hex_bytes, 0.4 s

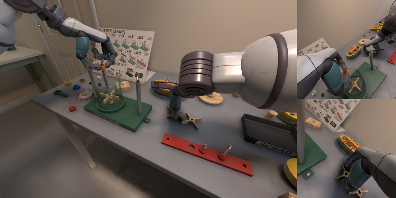R 113 349 377, 0 100 0, 16 0 99, 46, tips 21 25 153, 34 91 155, 10 91 155. L -167 181 422, 14 98 -11, -73 3 -69, 7, tips 25 -37 133, 26 -75 136, 9 -55 81. Base. Camera 373, 0 61 79, 100 0 0

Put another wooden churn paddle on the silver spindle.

8008008008008008009CA8008008008008008008008008007B980B9CE800800800FFF800800800800800800800800800800800800
